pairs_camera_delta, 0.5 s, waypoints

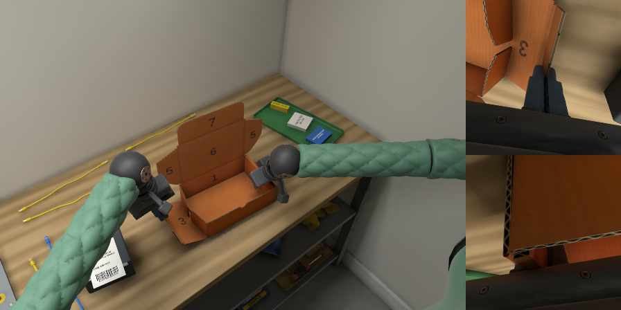R 78 80 1173, -29 30 91, -84 38 -39, 9. L -186 157 994, 19 59 79, -81 54 -21, 2. Base. Camera 920, 1 -70 -72

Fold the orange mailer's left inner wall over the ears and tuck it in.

R: position x=+0 y=+4 z=+5 rotation rx=+1.2 ry=+0.2 rz=-0.2 grip=-9 | L: position x=+55 y=-55 z=-4 rotation rx=-9.1 ry=-10.0 rz=+9.5 grip=+1 | base forward=+0 left=+0 turn_left=+0.0
